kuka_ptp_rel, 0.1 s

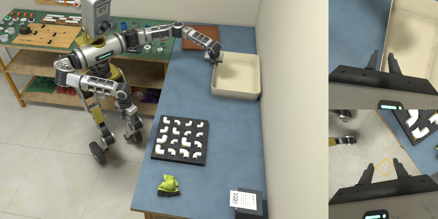R joints 118 17 -119 69 -58 82 -62, 534 -110 183, 0 0 -100, 97 26 0, 55. L joints 98 69 -97 65 -109 104 124, 406 606 126, -25 34 -91, 76 65 3, 29. Torso joints 359. Base. Camera 1433 -513 1292, -56 39 -73, 59 81 -2

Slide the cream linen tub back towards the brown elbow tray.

R: PTP_REL {A1 -0.04, A2 -0.04, A3 0.00, A4 -0.08, A5 0.00, A6 0.01, A7 -0.03}
L: PTP_REL {A1 -0.14, A2 -0.31, A3 -0.06, A4 -0.37, A5 -0.08, A6 0.00, A7 0.06}
